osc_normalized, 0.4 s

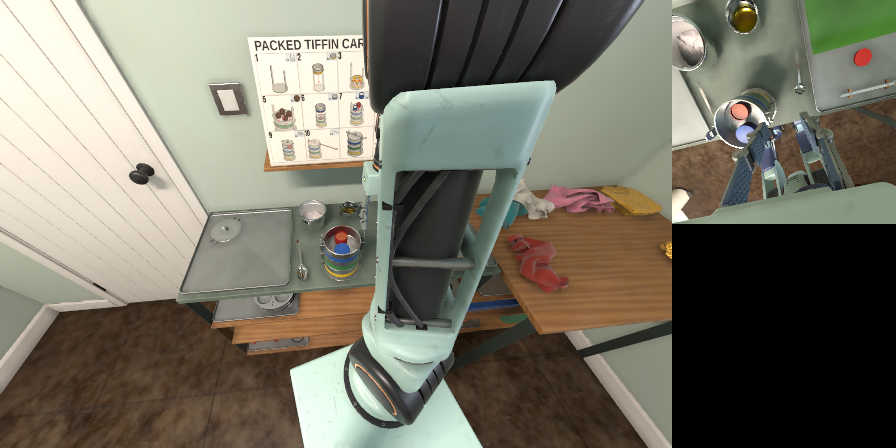R 365 -149 215, -1 0 -100, -24 -97 0, 57. Base. Head -20 48. Camera -6 108 688, 63 -23 -74, -34 -94 0

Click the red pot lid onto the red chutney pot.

[0.001, -0.566, -0.151, 0.011, -0.004, 0.026, 0.14, 0.000, 0.000, 0.000, 0.000, 0.000]
